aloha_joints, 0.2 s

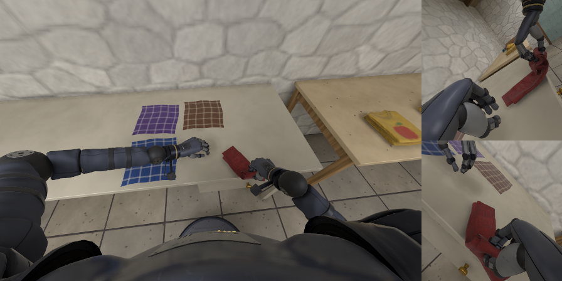R joints -25 37 -11 139 11 -66 24, 338 -216 858, 4 0 -100, 98 21 4, 7, tips 16 37 123, 21 58 125, 4 59 125, -13 54 122, -28 55 109. L joints 63 42 -106 103 71 6 -10, 452 -6 874, 18 -50 -85, -29 80 -53, 8, tips 15 -35 124, 21 -58 125, 4 -59 126, -12 -59 122, -28 -61 109. Torso joints 753. Base. Head -5 55. Camera 122 -7 1454, 57 -5 -82, -9 -100 0
[1.107, 0.734, -1.856, 1.801, 1.235, 0.100, -0.177, 0.09, 0.015, -0.035, 0.124, 0.021, -0.058, 0.125, 0.004, -0.059, 0.126, -0.012, -0.059, 0.122, -0.028, -0.061, 0.109, -0.443, 0.643, -0.197, 2.428, 0.199, -1.144, 0.426, 0.07, 0.016, 0.037, 0.123, 0.021, 0.058, 0.125, 0.004, 0.059, 0.125, -0.013, 0.054, 0.122, -0.028, 0.055, 0.109, 0.753, 0.000, 0.000, 0.000, -0.088, 0.959]

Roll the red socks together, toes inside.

[1.107, 0.734, -1.856, 1.802, 1.234, 0.100, -0.177, 0.09, 0.015, -0.035, 0.124, 0.021, -0.058, 0.125, 0.004, -0.059, 0.125, -0.012, -0.059, 0.122, -0.028, -0.061, 0.109, -0.280, 0.659, -0.256, 2.402, 0.326, -1.366, 0.401, 0.00, 0.016, 0.048, 0.120, 0.021, 0.050, 0.123, 0.004, 0.055, 0.124, -0.013, 0.053, 0.122, -0.027, 0.055, 0.109, 0.753, 0.000, 0.000, 0.000, -0.087, 0.959]
